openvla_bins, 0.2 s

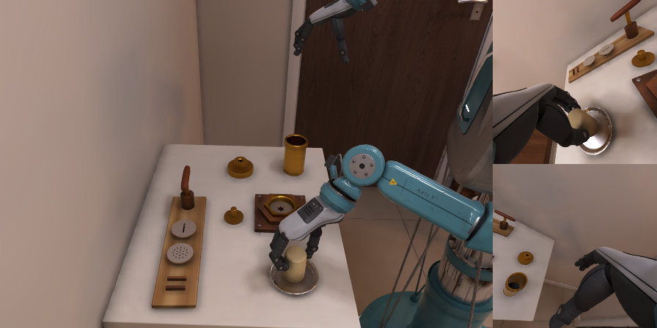R 179 -264 1006, -1 81 58, -90 -26 35, 96, tips 15 -12 123, 21 106 124, 4 106 125. L 93 176 791, -1 81 58, 91 -23 33, 38, tips 15 -21 124, 24 -74 125, 6 -74 125. Base. Camera 657, 1 -81 -58

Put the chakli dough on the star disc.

128 128 128 128 128 128 255 128 128 128 128 128 128 128 128 128 128 128 128 128 128 128 56 128 125 127 128 130 128 128 130 128 128 128 128
